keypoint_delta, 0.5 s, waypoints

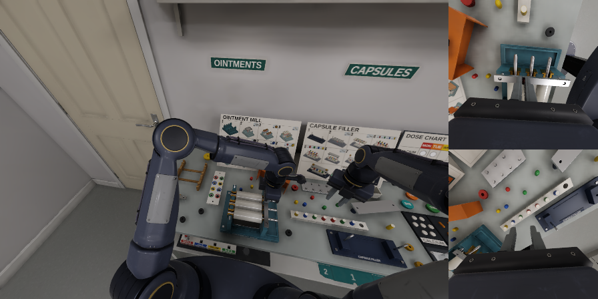R 413 533 286, 0 100 0, 76 0 -65, 30. L 171 574 312, 0 100 0, -18 0 -98, 5. Base. Camera 707, 0 69 72, 100 0 0

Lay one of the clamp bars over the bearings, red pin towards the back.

R500500500499500500499500500 L500513500500500505498500495 B500500500
